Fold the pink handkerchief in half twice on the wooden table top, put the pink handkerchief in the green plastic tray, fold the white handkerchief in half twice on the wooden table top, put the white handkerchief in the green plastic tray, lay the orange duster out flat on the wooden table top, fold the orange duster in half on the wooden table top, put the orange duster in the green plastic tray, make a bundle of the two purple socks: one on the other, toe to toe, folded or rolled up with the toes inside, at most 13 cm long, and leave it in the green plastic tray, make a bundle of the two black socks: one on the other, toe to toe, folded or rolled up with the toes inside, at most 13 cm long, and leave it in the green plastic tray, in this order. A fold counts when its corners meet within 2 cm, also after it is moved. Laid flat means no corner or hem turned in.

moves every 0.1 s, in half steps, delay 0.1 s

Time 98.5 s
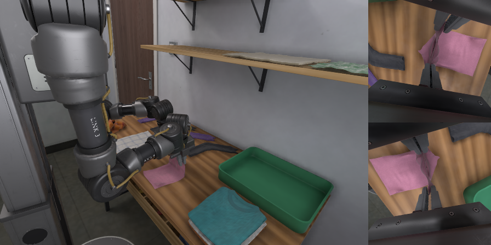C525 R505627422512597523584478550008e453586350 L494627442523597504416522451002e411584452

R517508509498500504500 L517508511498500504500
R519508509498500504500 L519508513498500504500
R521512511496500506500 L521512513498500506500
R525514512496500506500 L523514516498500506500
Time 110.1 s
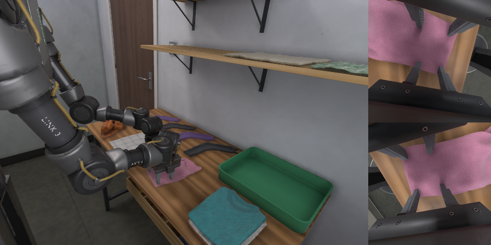C525 R486645415493599513586499552052e443581350 L473646433506599491414500448043e399578444

hold
hold
R500504500500500500497 L498504498500500500496
hold
hold
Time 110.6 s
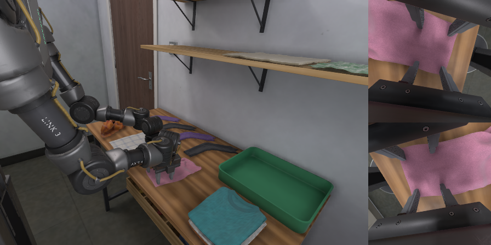C525 R486645415493599513586500552049e443581350 L473646433506599491414500449053e399578444

R498504498500500500497
R500504498500500500490 L500504500
R500504500
R500504500500500500509
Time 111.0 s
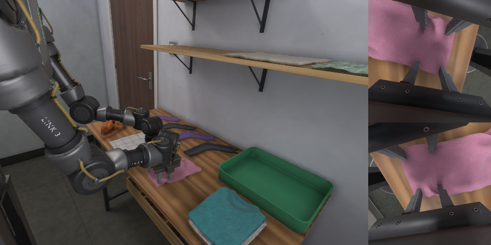C525 R486645415493599513586499552039e443581350 L473646433506599490414500449049e399578444

hold
hold
hold
R500504500500500500497 L500504500500500498496
hold
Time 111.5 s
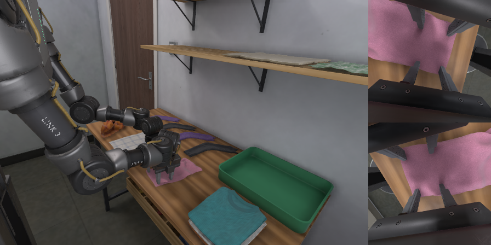C525 R486645415493599513586499551048e443581350 L473646433506599490414500449049e399578444

hold
hold
R500504500500500502496 L500504500500500500497
hold
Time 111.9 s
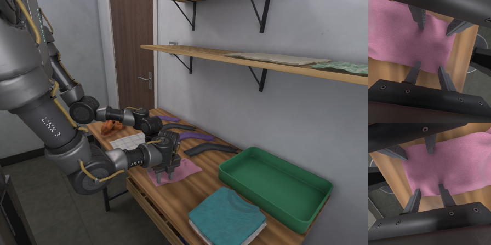C525 R486645415493599513586499551045e443581350 L473646433506599490414500449045e399578444

hold
hold
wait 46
R500504500500500500496 L500504500500498500496
hold
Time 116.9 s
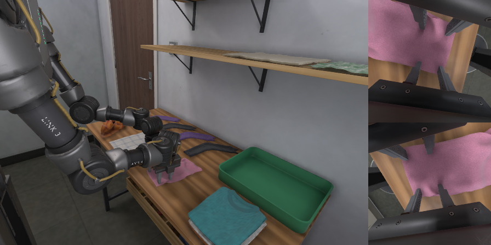C525 R486645415493599513586500551041e443581350 L473646433506599490414500449042e399578444

hold
hold
R500504500500498500497 L500504500500500500496
hold
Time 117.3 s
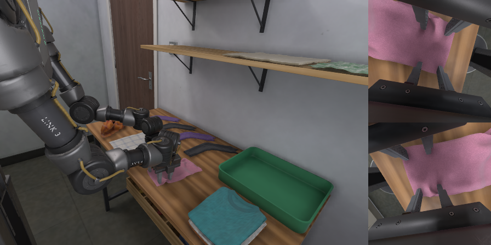C525 R486645415493599513586500551035e443581350 L473646433506599490415500448034e399578444

hold
R500504500500500500496 L500504500500500498497
hold
hold
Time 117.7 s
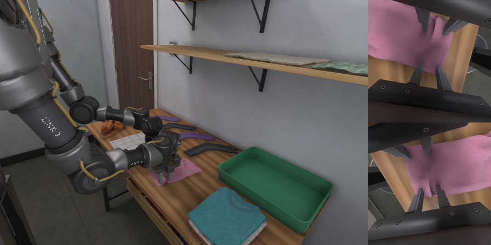C525 R486645415493599513586499552031e443581350 L473646433506599490414500448032e399578444

hold
R500504500500500500496 L500504500500500500496
hold
hold
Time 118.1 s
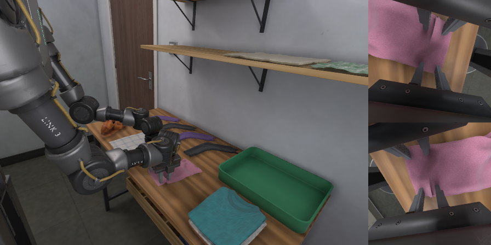C525 R486645415493599513586499552027e443581350 L473646433506599490414500448028e399578444

hold
R500504500500500502497 L500504500500500500496
hold
hold
hold
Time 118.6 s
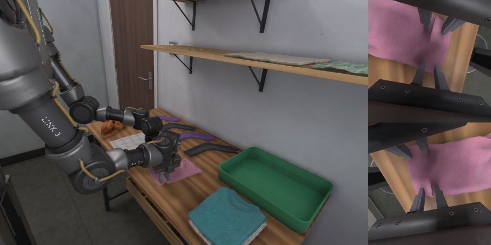C525 R486645415493599513586500552024e443581350 L473646433506599490414500448024e399578444

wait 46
R500504498500500500496 L500504500500500500497
hold
hold
R500504500
R500504500500500500496 L500504502500500500496
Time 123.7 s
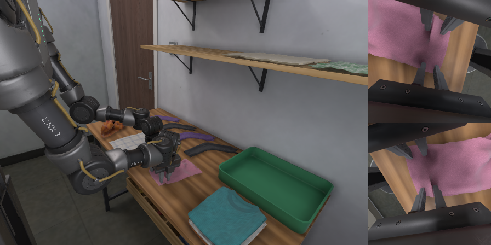C525 R486645415493599513586499552020e443581350 L473646433506599490414500448021e399578444

hold
hold
hold
R500504500500500500496 L500504500500500500496
hold
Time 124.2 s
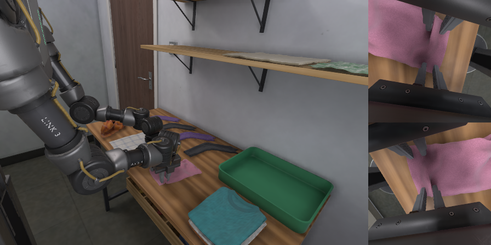C525 R486645415493599513586499552017e443581350 L473646433506599490414500448017e399578444

hold
hold
R500504500498500500497 L500504500500500498497
hold
R500504500500500502497 L500504500500500500500
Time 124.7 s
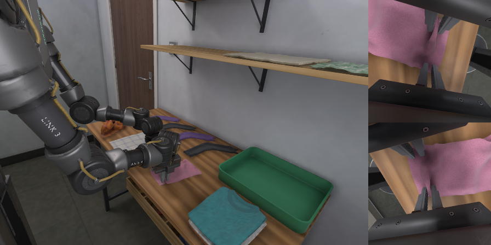C525 R486645415493599513586499551011e443581350 L473646433506599490414500449011e399578444

hold
R500504500500500500504
hold
L500504500500500500497
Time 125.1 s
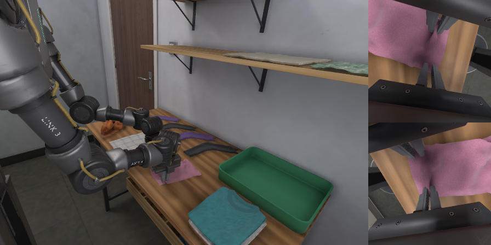C525 R486645415493599513586500551006e443581350 L473646433506599490414500449011e399578444

R500504500500500500497
hold
L500504500500500500503
R500504498500500502503
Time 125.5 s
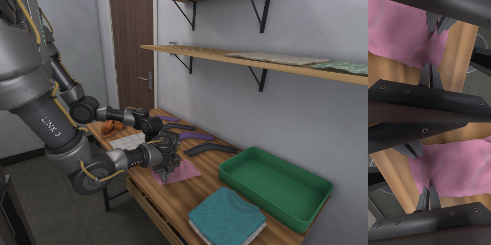C525 R486645416493599513586499551005e443581350 L473646433506599490414500449005e399578444

hold
R500504500500498500495 L500504500500500500495
hold
R500504500500500500500
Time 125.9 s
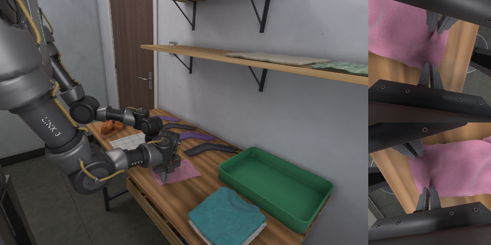C525 R486645415493599513586500552005e443581350 L473646433506599490414500449006e399578444

hold
hold
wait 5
L498500500
L498496502
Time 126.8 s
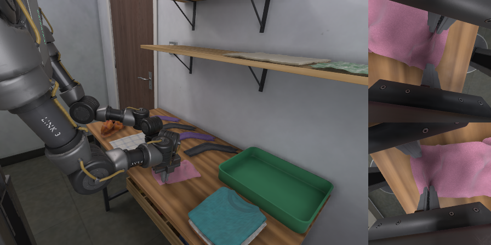C525 R486645415493599513586499551003e443581350 L473646433506599491414500449000e399578444

L500490502
L500486502500500500512
L500482500
L500480502502500498534
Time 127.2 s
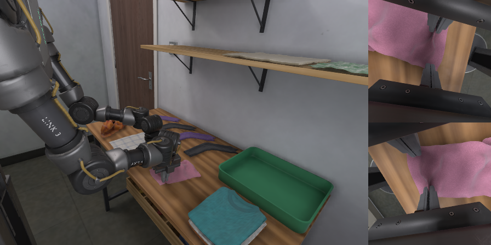C525 R486645415493599513586500551003e443581350 L472644433506599490414500449008e398579442

L502478504504500496500
L502480506506500496524
L502482506
L502484506504500498512
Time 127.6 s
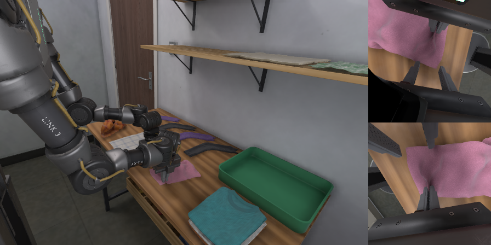C525 R486645415493599513586500551003e443581350 L473639434508599493414504449050e397579441

L504488504
L504490504
L502494504502500500500
L502498502
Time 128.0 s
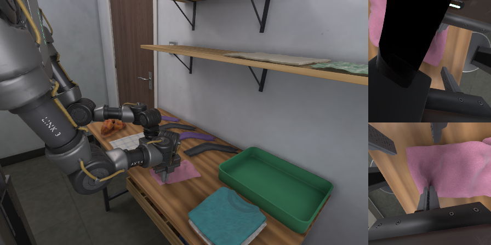C525 R486645416493599513586500551003e443581350 L473637435509599495414505449060e397579440

hold
hold
hold
R500502498504500500500
R500502498506502498500 L500500500500502500497
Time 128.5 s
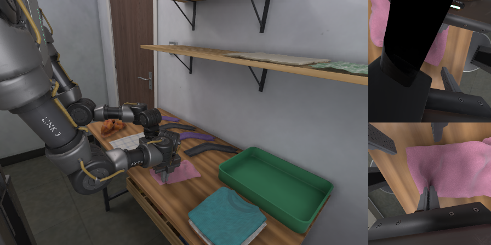C525 R486645415493599513586500551003e443581350 L473637435509600496414505449060e397579440

R500500498510502499500 L500500498
R500500498510502499500 L500500498502504502500
R500498498514504499500 L500502496502504502500
R498498498516504499500 L502502496502504502495
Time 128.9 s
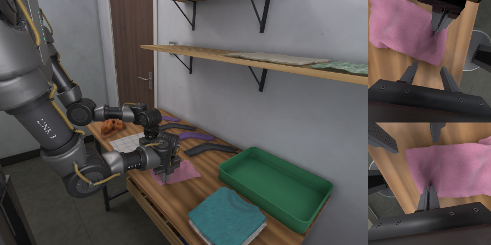C525 R486645415494598520586495550003e441582348 L473637435508600496413505451057e397579440

R498496498518504499500 L502502496502506502500
R500496500518504497500 L502502496502506502500
R500498500516506497500 L504504496502506502500
R500500500514504499500 L504506494500508504500
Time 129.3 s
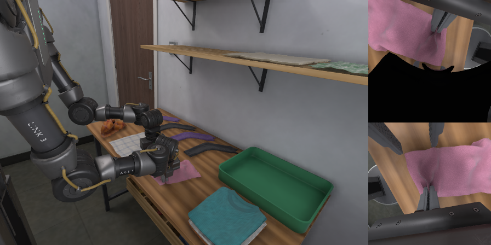C525 R486644415496595532588488547003e436583346 L474637434507600497411504454052e399579440

L508512493500508504500
R500500502504500500500 L509518491500508504497
L508524493502508504497
L506524494500508504500
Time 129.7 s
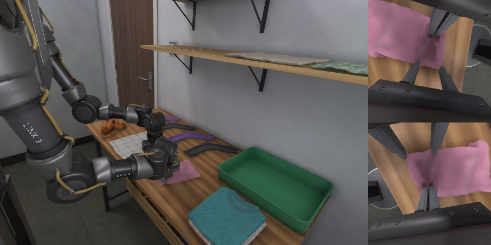C525 R486644415496593536588486545003e433583345 L475640433503600497409502459049e402577442

L502522496
L502518500500502502500
L500516500
L500512500
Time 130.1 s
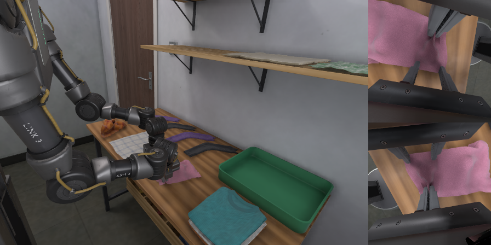C525 R486644415496593536588486545003e433583345 L476644432501600497408500462049e405575444

L500512500
L500510500
hold
hold
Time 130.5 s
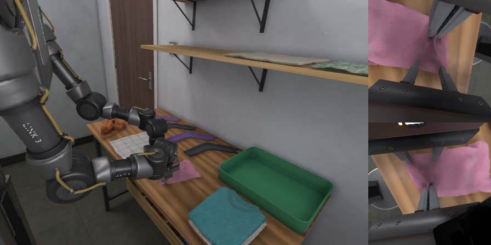C525 R486644415496593536588486545003e433583345 L476646432501600497408500462049e406575445

hold
hold
L498506500500500498496
hold
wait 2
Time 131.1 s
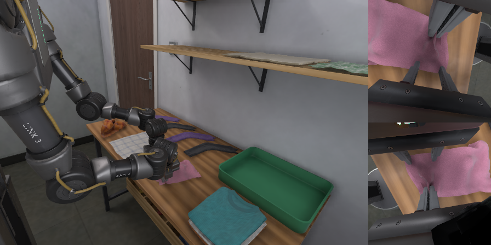C525 R486644415496593536588486545003e433583345 L476646432502600497408500462045e406575445

hold
L500506502500500500497
hold
hold
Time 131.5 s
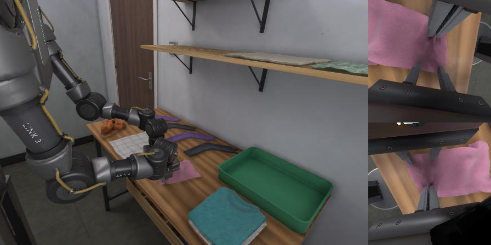C525 R486644415496593536588486545003e433583345 L476646432501600497408500462043e406575445

hold
L500506500500500500496
hold
hold
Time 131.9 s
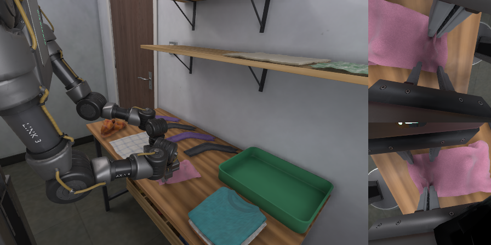C525 R486644415496593536588486545003e433583345 L476646432501600497408500462039e406575445

hold
L498506502500500498496
hold
hold
hold
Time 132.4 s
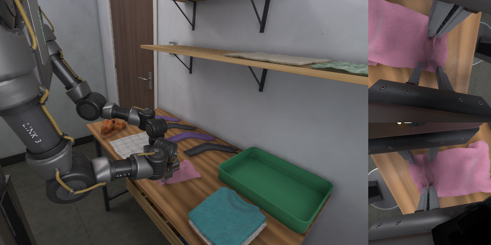C525 R486644415496593536588486545003e433583345 L476646432502600497407500462035e405575446

L498506502500498500496
hold
hold
hold
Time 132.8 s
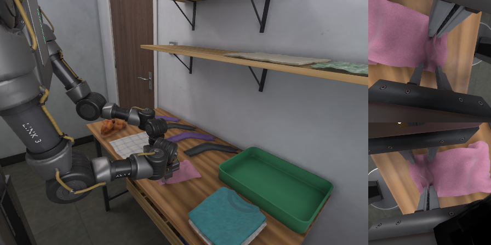C525 R486644415496593537588486545003e433583345 L476646432502600496408500461031e405575445

L500506502502500500497
hold
hold
hold
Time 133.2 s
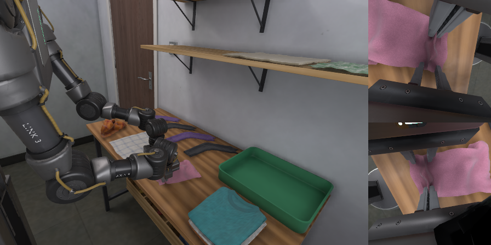C525 R486644415496593537588486545003e433583345 L476646432501600497408500461029e406575445

L498506500500500500496
hold
hold
hold
L500506500500500500496
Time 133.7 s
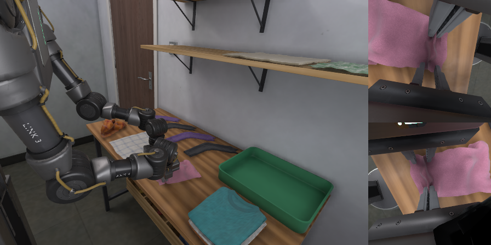C525 R486644415496593536588486545003e433583345 L476646432501600497408500461025e406575445

hold
L500506502
hold
L498506502500500500496
hold
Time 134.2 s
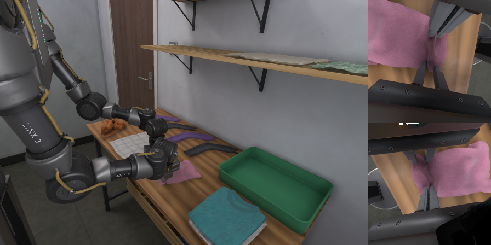C525 R486644415496593536588486545003e433583345 L476646432501600497408500461018e406575445

hold
hold
L498506500500500500496
hold
hold
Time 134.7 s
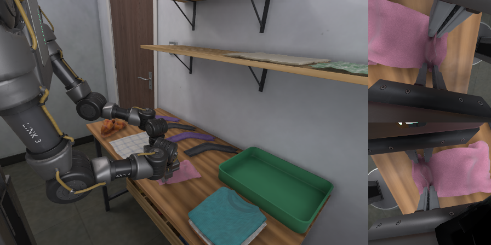C525 R486644415496593536588486545003e433583345 L476646432501600497408500461015e406575445

hold
L498506502500500500496
hold
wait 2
L498506500500500500497
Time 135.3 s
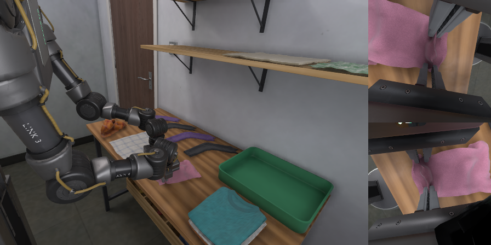C525 R486644415496593536588486545003e433583345 L476646432501600497408500462012e406575445

hold
hold
hold
L498506500500500500495
hold
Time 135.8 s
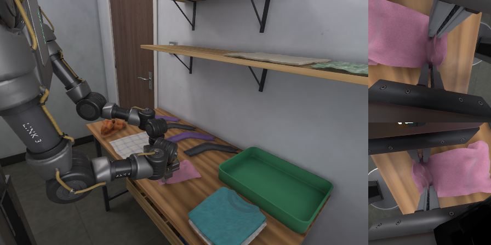C525 R486644415496593536588486545003e433583345 L476646432502600497408500462003e406575446

L498506502
hold
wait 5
Re523502481
Re542502469
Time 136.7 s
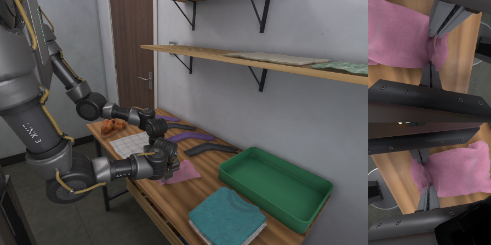C525 R486644415496593536588486545003e433583345 L476646432502600497408500462002e406575446

Re554500463
Re554496467
Re558494468
Re560492468
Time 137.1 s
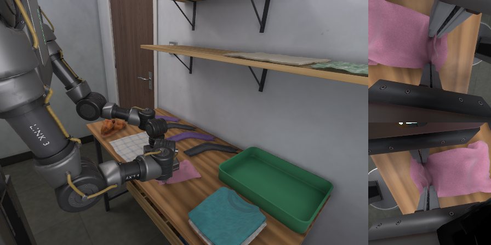C525 R486644415497593536588485545003e443583339 L476646432502600497408500462002e406575446

Re562488468
Re562484470
Re564480472
R502500500500500500500e566478474
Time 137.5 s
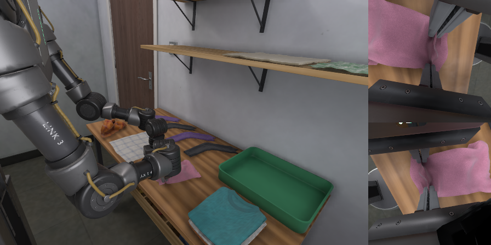C525 R486644415497593536588486545003e455581333 L476646432502600497408500462002e406575446

Re566474478
Re565470482
Re565466488
Re563464492
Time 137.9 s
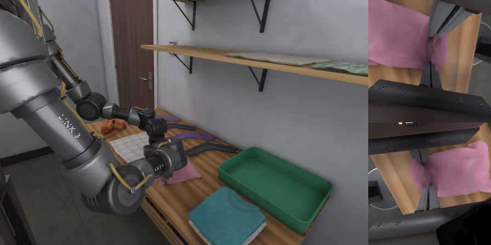C525 R486644415497593536588485544003e468576329 L476646432502600497408500462002e406575446

Re560462496
Re558462498
Re558458504
Re556456508
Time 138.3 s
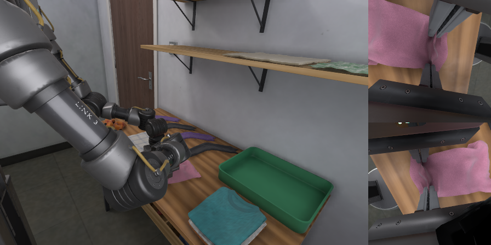C525 R486644415497593536588485544003e480569327 L476646432502600497408500462002e406575446

Re551454511
Re549454515
Re547454519
Re545452523
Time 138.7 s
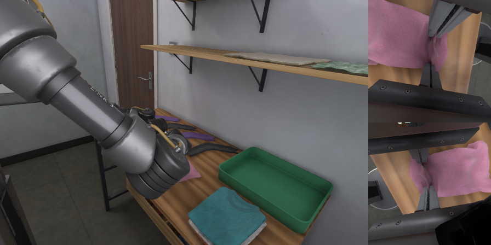C525 R486644415497593536588485544003e491560330 L476646432502600497408500462002e406575446

R500500502e540450529
R500498502e531458524 L498502500502498498500
R500494500e517474515 L498496500502496496500
R498490498498498500500e508488505 L498488500503494492500
